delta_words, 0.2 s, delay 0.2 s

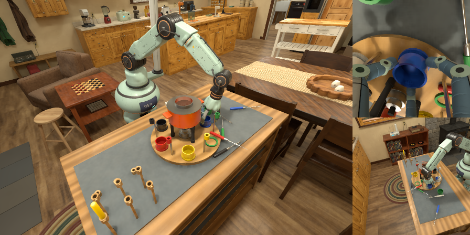R 131 578 723, -26 97 2, 39 12 -91, 56, tips 0 -36 147, 31 18 147, -31 17 147. Base. Camera 639, -4 61 79, 100 6 0

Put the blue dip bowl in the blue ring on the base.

R right 5 up 31 away 4 cw 1 tipright 1 open 16t500493500i507504500m493504500 B500500500
